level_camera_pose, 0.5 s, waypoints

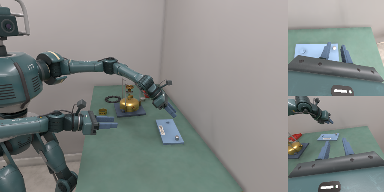R -112 388 648, 89 20 40, 41 0 -91, 40. L 165 428 821, 70 71 -9, -12 0 -99, 32. Base. Camera 590, 1 38 92, 100 -4 0
R472597412589520540541500409040 L541607455570571491488500401032 B500500500

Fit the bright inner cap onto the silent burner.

R472597412589521540541500409040 L541607456570571491488500401032 B506491501
